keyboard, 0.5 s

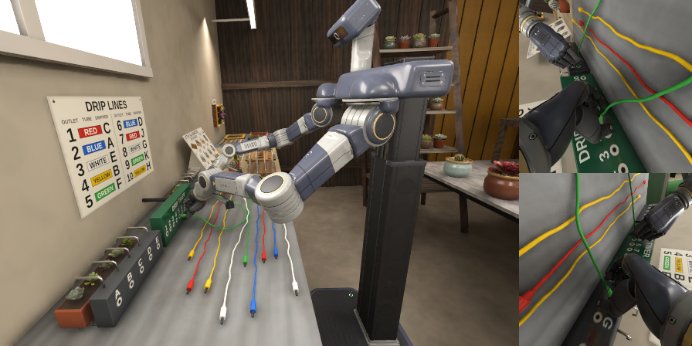R -287 424 1055, -67 73 14, -1 17 -99, 9, tips 18 30 107, 18 64 108, 6 44 74, -10 40 66, -21 39 59. L -289 424 830, -67 74 -10, -1 -14 -99, 3, tips 18 -34 107, 18 -59 108, 6 -44 74, -10 -40 66, -21 -40 59. Base. Camera 458, -1 30 95, 100 4 0

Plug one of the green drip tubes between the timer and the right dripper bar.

L> a6 r2 w1 x3 thumb 0 -2 -1 index 1 7 -1
